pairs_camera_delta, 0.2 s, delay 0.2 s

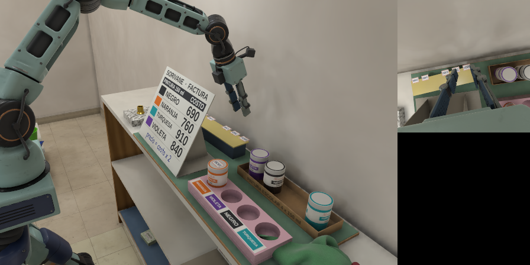R 138 -84 1068, 33 72 62, 56 38 -74, 38. Base. Camera 597, 1 -89 -46

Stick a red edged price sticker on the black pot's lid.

position x=-19 y=+13 z=+90 rotation rx=+0.3 ry=+0.1 rz=-0.3
